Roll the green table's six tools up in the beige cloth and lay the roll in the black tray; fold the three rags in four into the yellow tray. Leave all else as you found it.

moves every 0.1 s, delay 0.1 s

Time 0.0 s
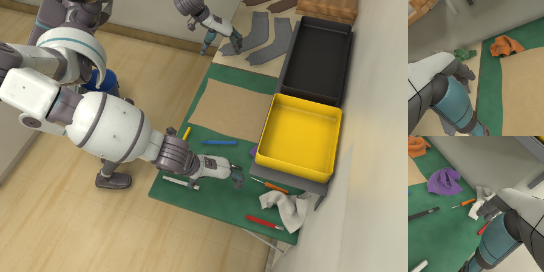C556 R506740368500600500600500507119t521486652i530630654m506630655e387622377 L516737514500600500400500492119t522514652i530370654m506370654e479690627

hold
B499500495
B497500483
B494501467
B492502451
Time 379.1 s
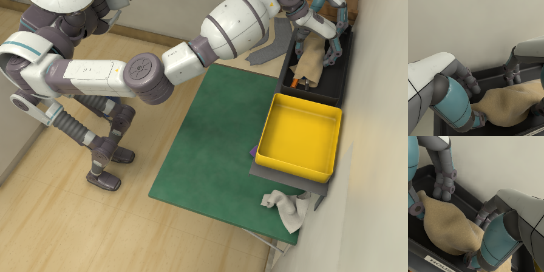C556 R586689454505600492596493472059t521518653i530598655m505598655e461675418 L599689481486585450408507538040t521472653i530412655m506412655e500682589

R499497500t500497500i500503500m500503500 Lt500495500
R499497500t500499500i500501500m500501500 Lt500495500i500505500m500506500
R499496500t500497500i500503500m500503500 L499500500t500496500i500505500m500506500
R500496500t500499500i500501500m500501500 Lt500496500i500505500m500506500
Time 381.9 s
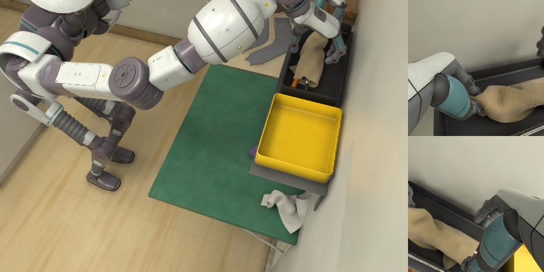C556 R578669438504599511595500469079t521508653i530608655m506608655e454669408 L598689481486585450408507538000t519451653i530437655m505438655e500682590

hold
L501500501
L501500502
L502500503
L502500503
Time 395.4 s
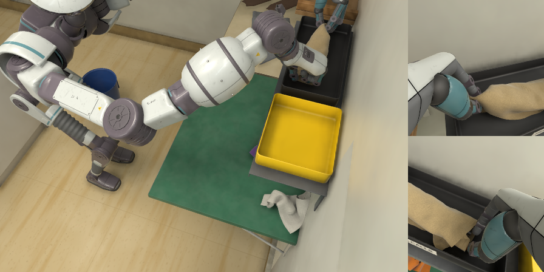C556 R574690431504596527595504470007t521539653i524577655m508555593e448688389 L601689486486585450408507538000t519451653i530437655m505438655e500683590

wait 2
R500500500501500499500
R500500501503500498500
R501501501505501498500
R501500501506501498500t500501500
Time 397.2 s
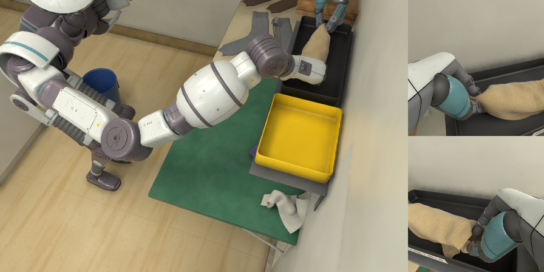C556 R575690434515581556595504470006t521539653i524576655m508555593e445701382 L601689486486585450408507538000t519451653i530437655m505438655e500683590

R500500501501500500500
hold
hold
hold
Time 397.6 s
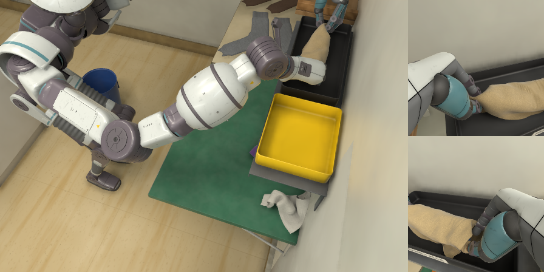C556 R575690435515581557595504470006t521539653i524576655m508555593e445701382 L601689486486585450408507538000t519451653i530437655m505438655e500683590

R500499498498500501500
R499498497497500501500
R498496495495500502500
R497496492493500502500
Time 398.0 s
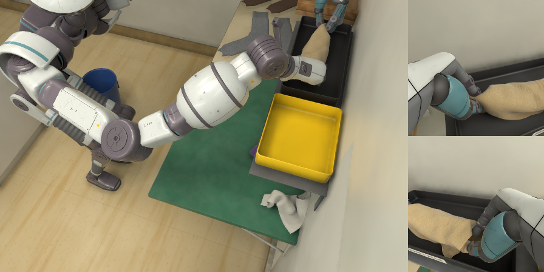C556 R575690434514582555595504470006t521539653i524576655m508555593e445699382 L601690486486585450408507538000t519451653i530437655m505438655e500683590

R496494492492500502500
R496494492492500502500t500499500i499502500
R497491494493499501500
R497488495493500500500i500502500
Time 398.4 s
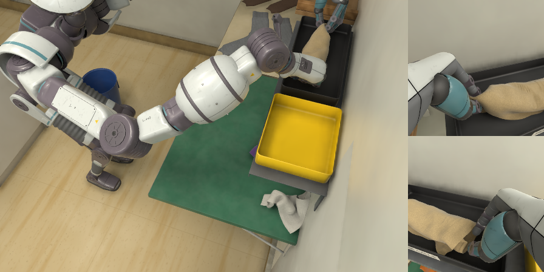C556 R573687430511588546595504470006t521539653i523577655m508555593e445694383 L601690486486585450408507538000t519451653i530437655m505438655e500683590

R496486496493500500500t500498500i500502500
R496481496493500500500i500501500
R496479497493500499500t500497500i499502500
R496479497494500499500t501499500i500501500e498480502
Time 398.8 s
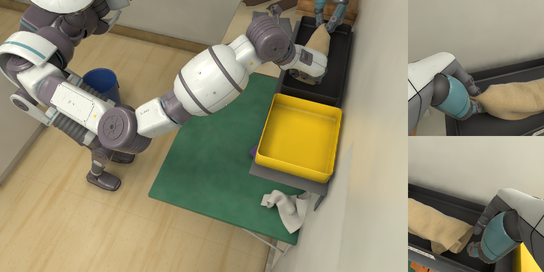C556 R572681428511592537595501470009t521537653i523579655m508555593e445688385 L601689486486585450408507538000t519451653i530437655m505438655e500683590

R496481497494500500500t501497500i500503500
R496483497495500500500t500499500i500501500
R498487499496500500500t500497500i499504500
R499491499
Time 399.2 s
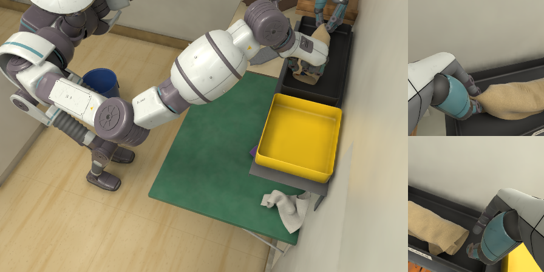C556 R570673426512595530595498470012t521535653i523581655m508555593e445681386 L601689486486585450408507538000t519451653i530437655m505438655e500683590

R500496499499500500500
Ri500501500
R500501500
hold
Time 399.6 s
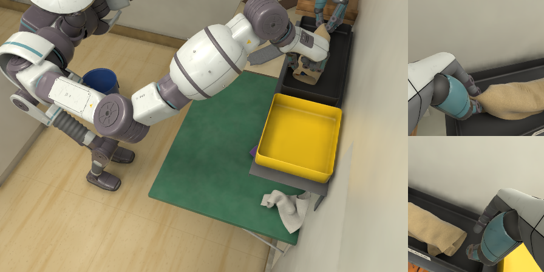C556 R570672426512595528595497470015t521533653i523583655m508555593e445680386 L601690486486585450408507538000t519451653i530437655m505438655e500683590

L500500500
L500500499
L499500497
L498500496
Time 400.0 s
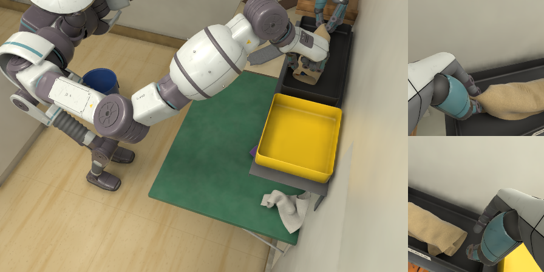C556 R570672426512595528595497470015t521533653i523583655m508555593e445681386 L601690486486585450408507538000t519451653i530437655m505438655e500683590

L497500495
L497500496
L498500497t505475490m501510495
L499500499t505483493i499510495m501504496
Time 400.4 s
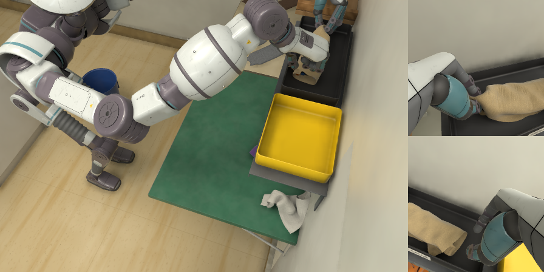C556 R570672426512595528595497470015t521533653i523583655m508555593e445681386 L600689484486585450408507538000t519451653i530437655m505438655e500683590

Lt503497498i500495500m501494498
L500500500t503508500i500486501m501487500
Lt503510501i500486501m501488500
Lt502511501i499490499m500490500
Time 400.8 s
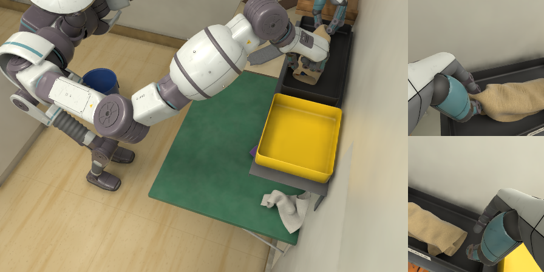C556 R570672426512595528595497470015t521533653i523583655m508555593e445681386 L600689484486585450408507538009t521456653i530426655m506427655e500683590

Lt500505500i500497499m500497500
Lt500501500i500501499
Lt500501500i500499500m500499500
Lt500505500i500496500m500496500
Lt500507500i500493500m500493500
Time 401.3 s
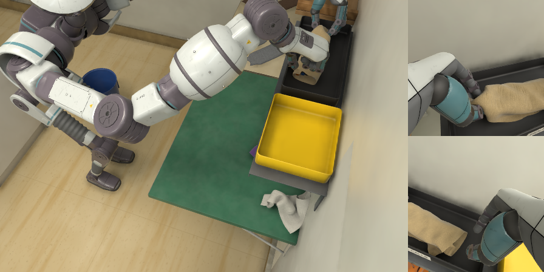C556 R570672426512595528595497470015t521533653i523583655m508555593e445681386 L600689484486585450408507538017t521461653i530423654m506423654e500683590

hold
hold
hold
Lt500501500
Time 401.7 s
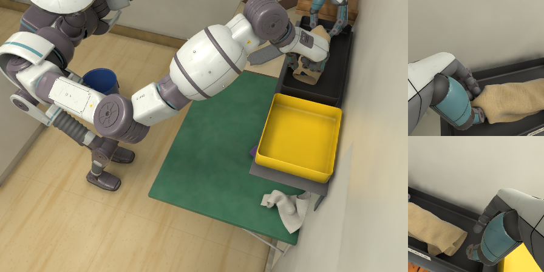C556 R570672426512595528595497470015t521533653i523583655m508555593e445681386 L600689484486585450408507538031t521468653i530416654m506416655e500683590

hold
Lt500501500i500499500m500499500
hold
L500500501t500502500i500499500m500498500
Li500499500m500499500
L501499501i500499500m500499500
Le498495501
hold
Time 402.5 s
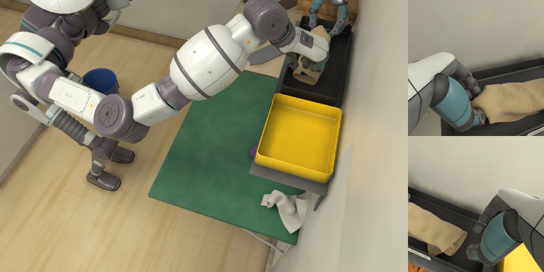C556 R570672426512595528595497470015t521533653i523583655m508555593e445680386 L600689484486585450408507538034t521469653i530415654m506415655e500683590

hold
hold
L500500501
hold
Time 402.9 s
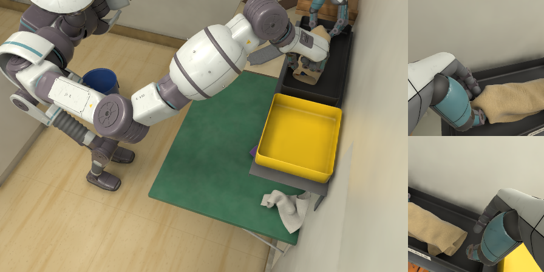C556 R570672426512595528595497470015t521533653i523583655m508555593e445680386 L600689484486585450408507538034t521469653i530415654m506415655e499682590

hold
hold
L500498501t500502500i500498500m500498500
L501496502
L502492504t500504500i500497500m500497500
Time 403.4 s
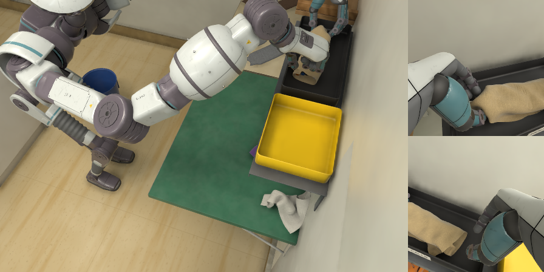C556 R570672426512595528595497470015t521533653i523583655m508555593e445680386 L600689485486585450408507538037t521470653i530413654m506413655e499682590

L502490504t500502500i500499500m500499500
L501488504t501504500i500497500m500497500
L501487504t501501500i500498500m500499500
L500485504t500504500i500496500m500496500
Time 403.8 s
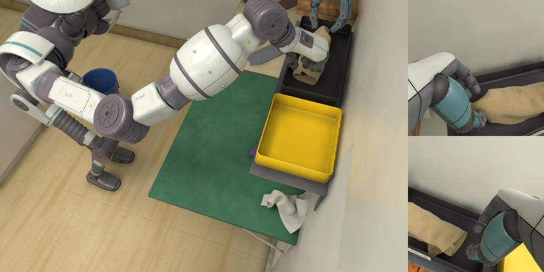C556 R570672426512595528595497470015t521533653i523583655m508555593e445680386 L601684487486585450408507538043t521474653i530411654m506411655e499680589

L498484504501500499500t500501500i500499500m500498500
L495482504502501498500t500504500i500496500m500496500
L492479505503501497500t500501500i500499500m500499500
L490478505504501497500t500504500i500496500m500496500
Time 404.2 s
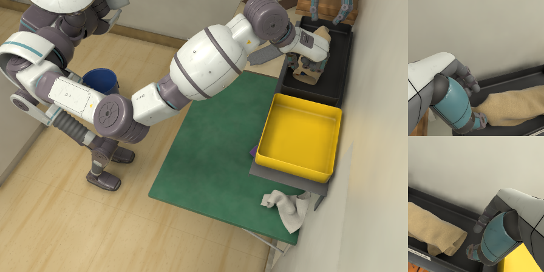C556 R570672426512595528595497470015t521533653i523583655m508555593e445680386 L599676488487587452408508539049t521476653i530407654m506407655e498676589

L490478505504501497500t500501500i500499500m500499500
L491480504504501497500t500504500i500496500m500496500e495485502
L491482504503501498500t500501500i500499500m500499500e495487503
L493487503502501498500t500504500i500496500m500496500e497490502
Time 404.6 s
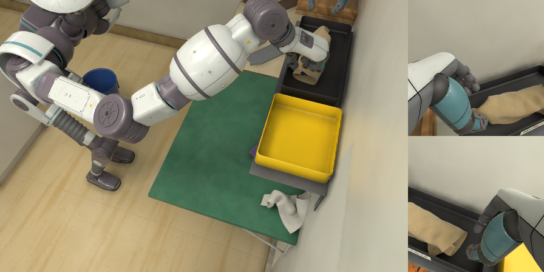C556 R570672426512595528595497470015t521533653i523583655m508555593e444680386 L596668491490590457409510541055t521479653i530404655m506404655e496671590

L496492502
L499496501501500500500
hold
hold
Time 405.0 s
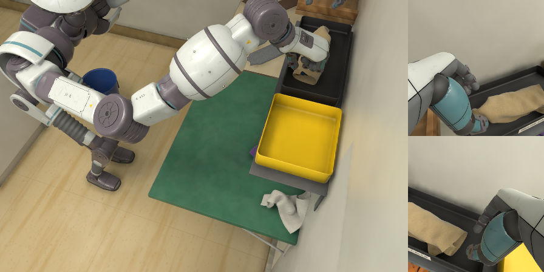C556 R570672426512595528595497470015t521533653i523583655m508555593e445680386 L595666491491590458409510541060t521482653i530402654m506402655e496669590

hold
Rt500498500i500502500m500500501
Rt500489502i500514502m499501514
Rt500472502i502529502m498512538
Rt500461499i504538499m497546556
